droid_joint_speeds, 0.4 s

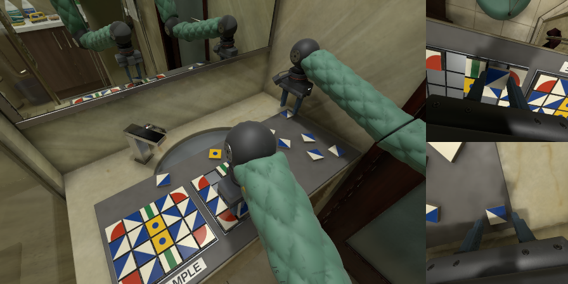R joints 11 7 5 94 6 -105 88, 703 -362 57, 0 0 -100, 100 -5 0, 54. L joints -11 -4 -18 116 -8 -107 15, 481 61 59, -1 0 -100, -1 100 0, 39. Torso joints 945. Camera 316 236 510, 61 -37 -70, -54 -84 -3

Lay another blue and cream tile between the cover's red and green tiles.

[-0.02, -0.01, 0.00, -0.09, -0.01, 0.11, -0.01, 0.51, -0.01, 0.00, 0.00, -0.07, 0.00, 0.09, 0.01, 0.68, 0.000]
